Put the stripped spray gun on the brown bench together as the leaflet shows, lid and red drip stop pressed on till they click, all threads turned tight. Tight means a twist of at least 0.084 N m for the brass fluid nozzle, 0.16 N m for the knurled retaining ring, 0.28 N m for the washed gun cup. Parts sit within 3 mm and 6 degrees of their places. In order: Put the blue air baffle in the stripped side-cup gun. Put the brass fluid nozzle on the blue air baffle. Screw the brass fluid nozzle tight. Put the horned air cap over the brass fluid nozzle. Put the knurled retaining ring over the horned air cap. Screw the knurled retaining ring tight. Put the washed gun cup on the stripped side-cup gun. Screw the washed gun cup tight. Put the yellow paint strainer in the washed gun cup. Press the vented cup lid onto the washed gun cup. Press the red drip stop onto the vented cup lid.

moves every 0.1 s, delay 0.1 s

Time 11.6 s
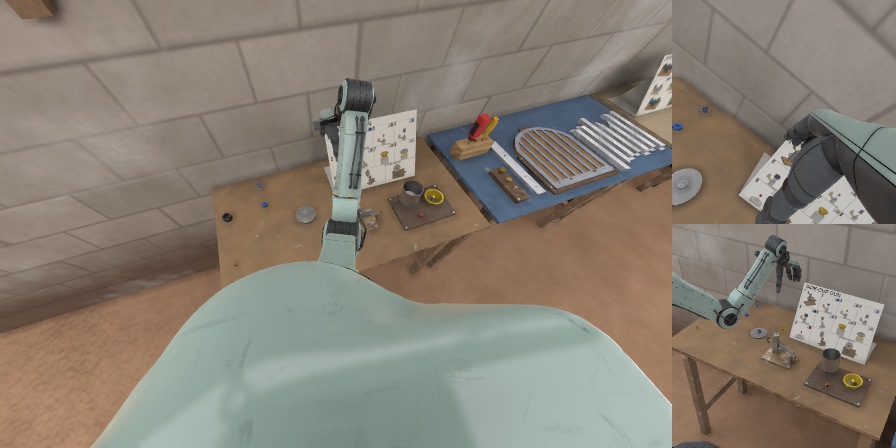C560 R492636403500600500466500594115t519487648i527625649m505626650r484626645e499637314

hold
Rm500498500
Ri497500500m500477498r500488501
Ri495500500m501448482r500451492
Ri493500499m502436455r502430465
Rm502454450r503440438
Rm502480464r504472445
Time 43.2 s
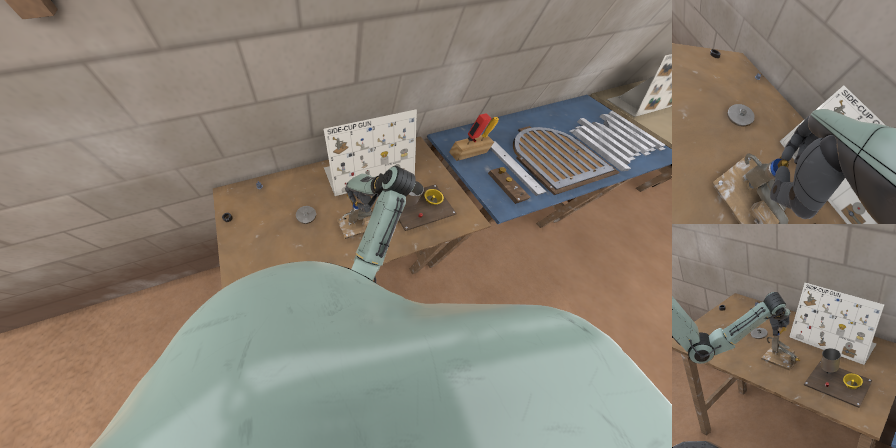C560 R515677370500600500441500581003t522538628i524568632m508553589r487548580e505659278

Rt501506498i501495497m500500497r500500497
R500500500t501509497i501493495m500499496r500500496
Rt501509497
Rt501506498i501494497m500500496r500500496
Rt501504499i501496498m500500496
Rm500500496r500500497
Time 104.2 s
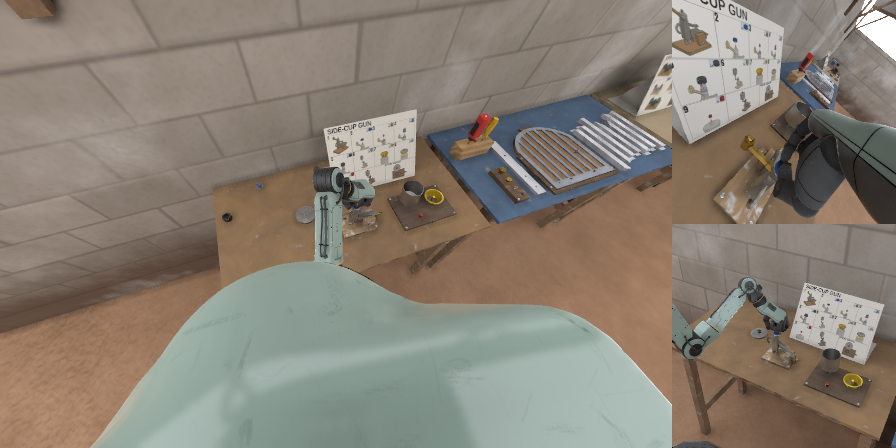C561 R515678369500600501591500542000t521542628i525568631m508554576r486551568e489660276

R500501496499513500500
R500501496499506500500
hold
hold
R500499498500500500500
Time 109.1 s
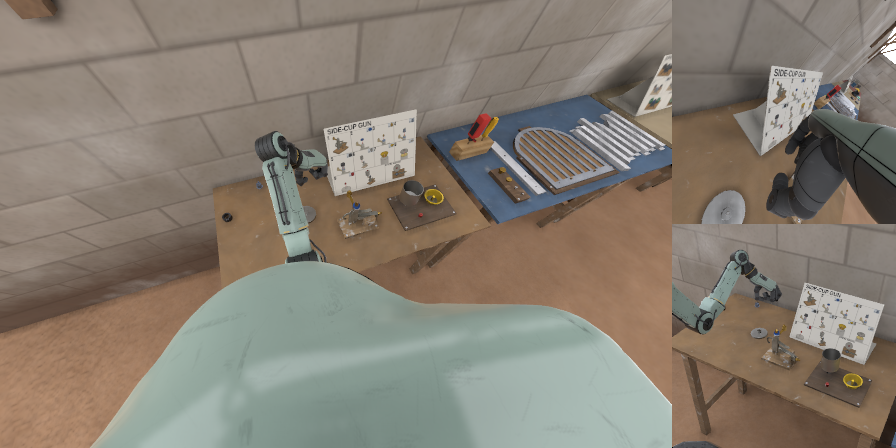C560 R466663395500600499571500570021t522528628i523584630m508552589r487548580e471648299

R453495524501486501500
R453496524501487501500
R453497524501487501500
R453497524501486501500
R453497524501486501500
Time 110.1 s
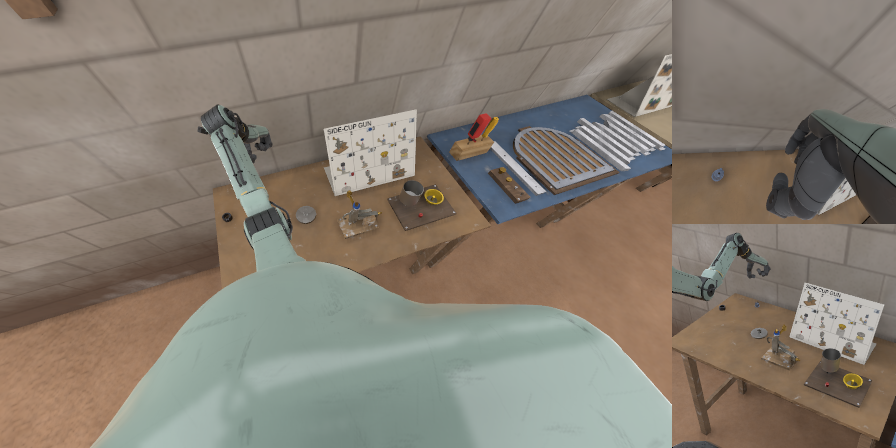C560 R416660420501600499529501596021t522528628i523584630m508552589r487548580e449622318

R477497512502493501500
R488498507
R497499502501499501500
hold
hold
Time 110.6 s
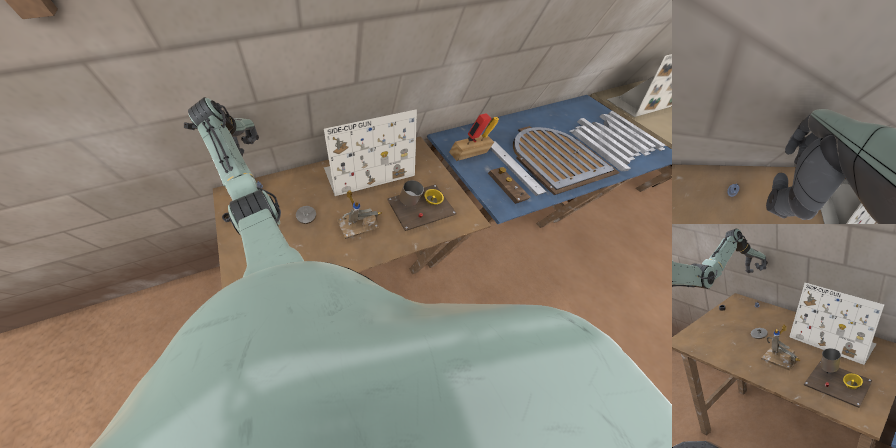C560 R408658425500600500521500598021t522528628i523584630m508552589r487548580e447617320

hold
hold
R500501500
R500505500e500505500
R500511500e500512500
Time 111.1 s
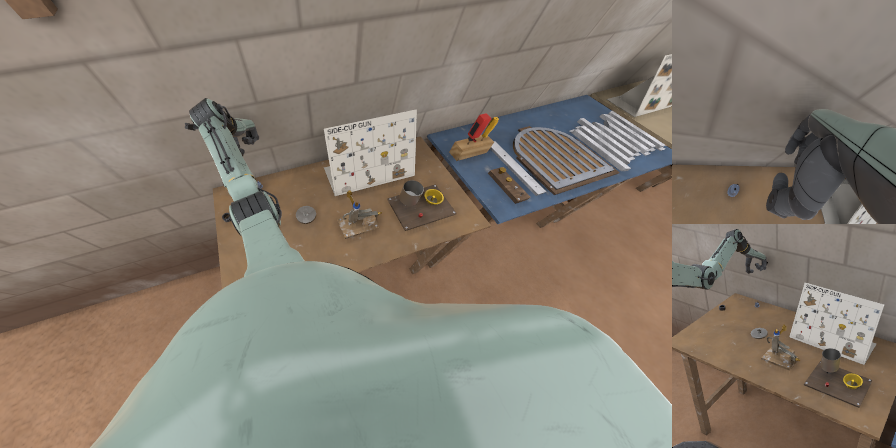C560 R408659425500600500521500598021t522528628i523584630m508552589r487548580e447617320

R500517500e500517500
R500521501e500519500
R500526501e501521500
R500524500e501522500
R500520500e500522500
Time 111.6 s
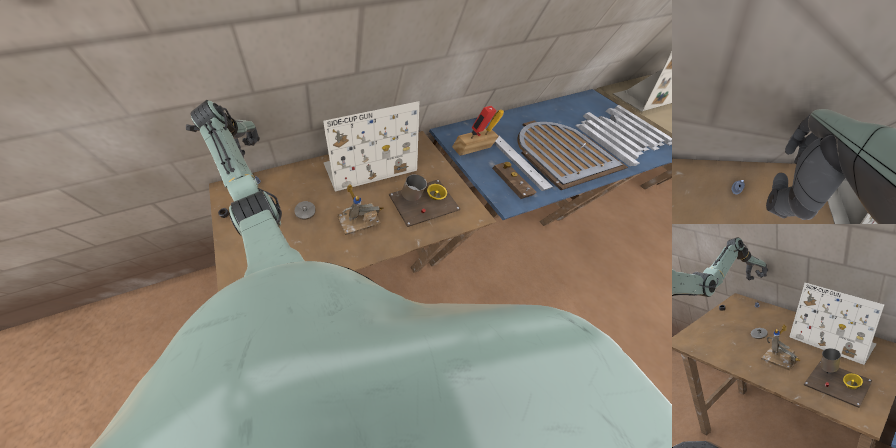C560 R408660425500600500521500598021t522528628i523584630m508552589r487548580e447617320

R500520500e500522500
R500521500e500522500
R500523500e500522500
R500522500e500522500
R500521500e500522500
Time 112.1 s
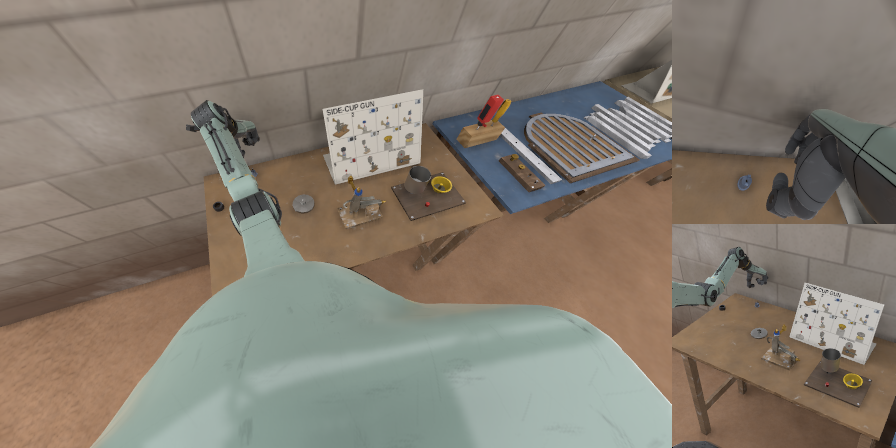C560 R408660425500600500521500598021t522528628i523584630m508552589r487548580e447617320

R500521500e500522500
R500521500e500522500
R500521500e500522500
R500522500e500522500
R500521500e500522500
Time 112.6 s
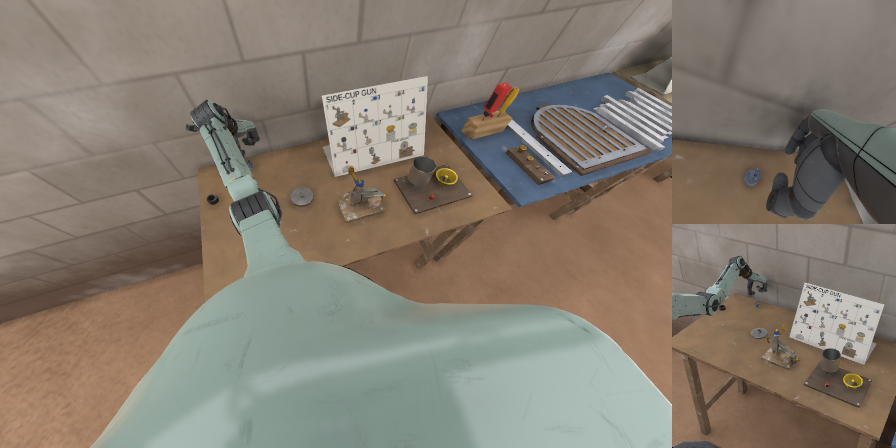C560 R408660425500600500521500598021t522528628i523584630m508552589r487548580e447617320

R500519500e500521500
R500515500e500520500
R500510499e500514500
Re500506500
R500501500
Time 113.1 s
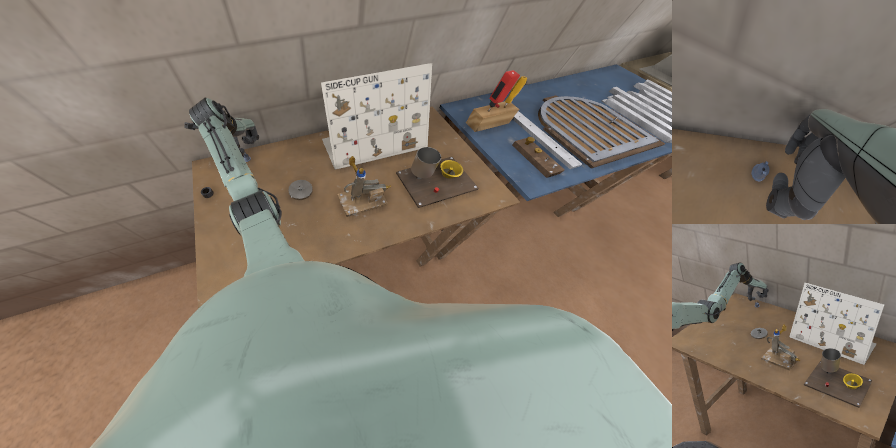C560 R408658425500600500521500598021t522528628i523584630m508552589r487548580e447617320

hold
hold
hold
R496506500
R492512500
R492517501
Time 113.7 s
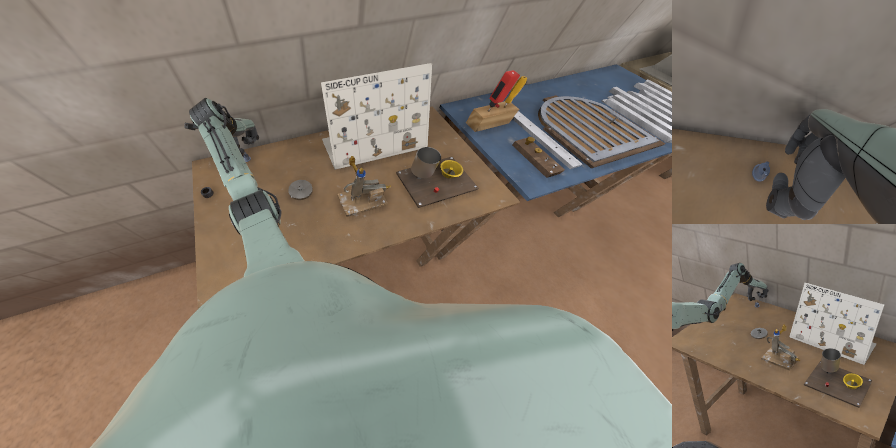C560 R406660425500600500521500598021t522528628i523584630m508552589r487548580e446616320

R495521501
R498520500
R499516500
R500512500
R500508500
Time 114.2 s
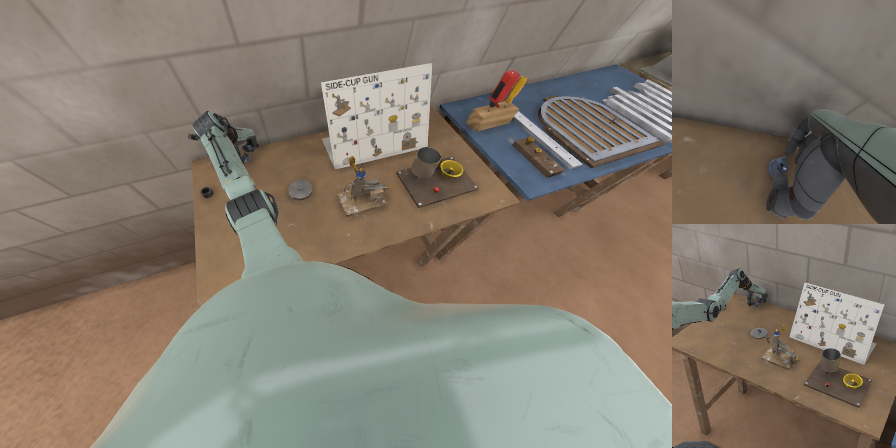C560 R404670425500600500521500598021t522528628i523584630m508552589r487548580e445615320

hold
hold
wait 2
Rt500503500i500497500
Rt500505500i501495500
hold
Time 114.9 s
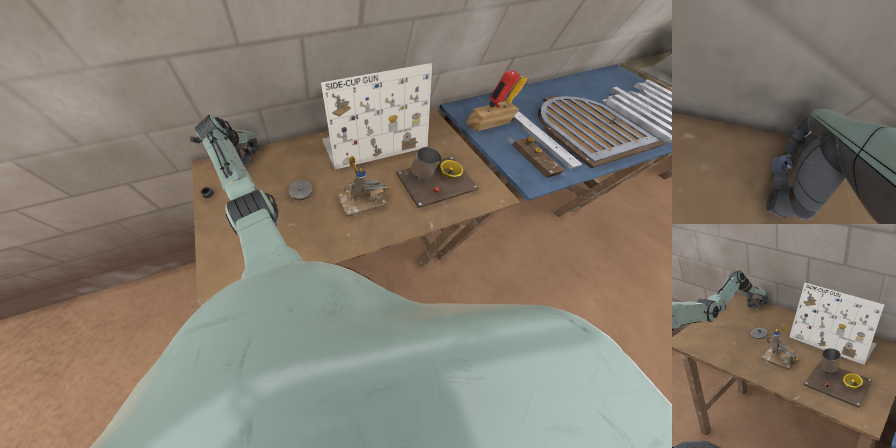C560 R405671425500600500521500598019t522530628i523583630m508552589r487548580e445616320

Ri501495500
Ri500495500
Rt500501500i500495500
Rt500502500i500495500
Rt500504500i501495500
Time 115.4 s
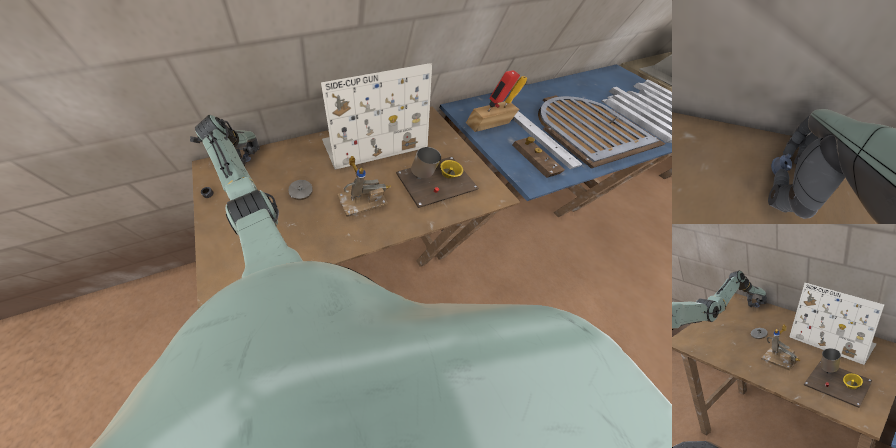C560 R405671425500600500521500598011t522534628i524575630m508552589r487548580e445616320

Rt500501500i500499500
Rt500501499i500498499m500500499r500500499
Rt501503498i501496497m500500496r500500496
Ri501496498
Rt500504499i501495498m500500496r500500496
Rm500500496r500500497
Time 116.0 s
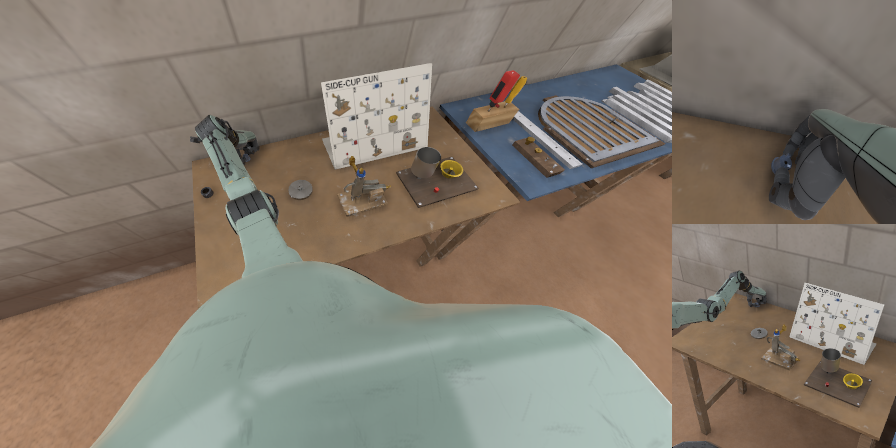C560 R405671425500600500521500598008t523536628i524573630m508552585r487549576e445616320

Rm500500496r500500497
Rm500500496r500500497
Rm500500496r500501497
R500497500
R500490500m500500497r500501497
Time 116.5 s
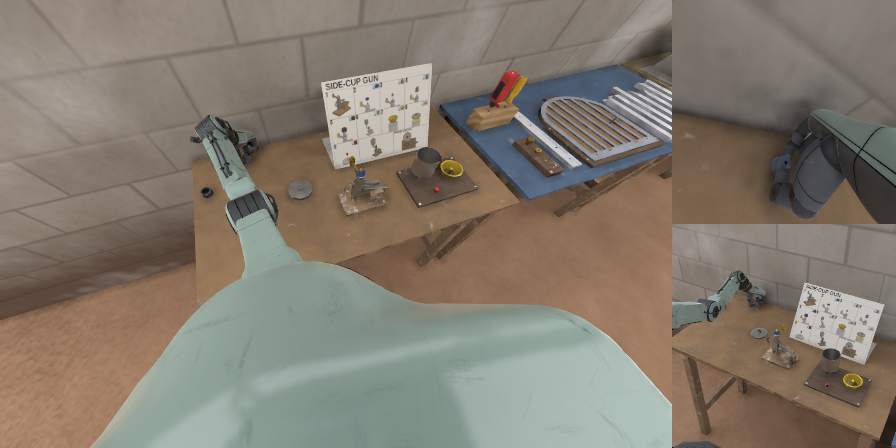C560 R405671425500600500521500598008t522536629i524573631m508553579r487549571e445616320

R500484500
R501481500m500501498r500501497
R501484500
hold
R500499500
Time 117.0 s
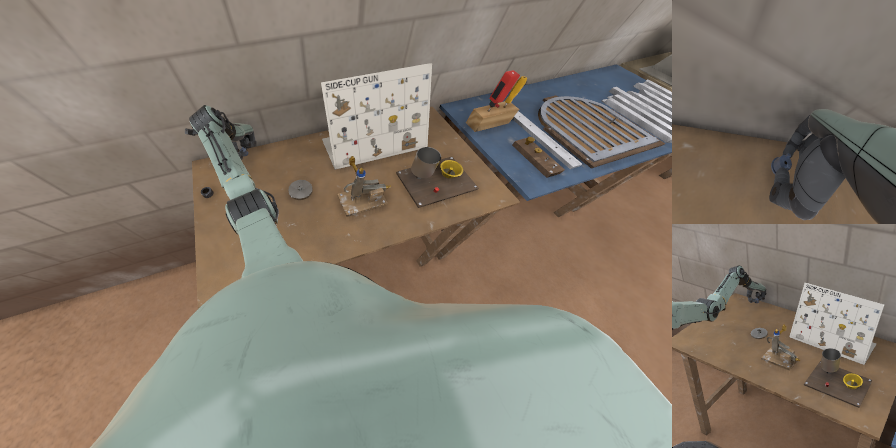C560 R405663425500600500521500598008t522536629i524573631m508554576r487551568e445615320

hold
hold
R500498500
R500495500e500495500
R500491500e500491500
R500487500e500487500
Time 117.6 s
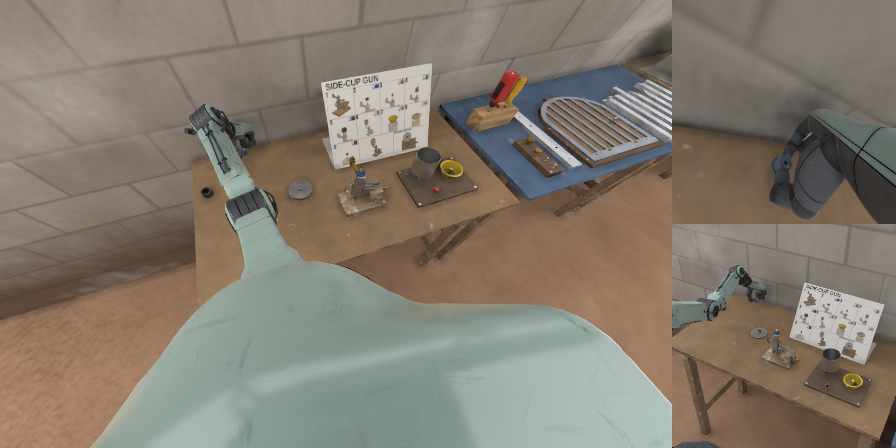C561 R405663425500600500521500598008t522536629i524573631m508554576r487551568e445614320

R500483499e500483500
R500479500e500479500
R500476500e500478501
R500474500e500479501
R500477500e500480500
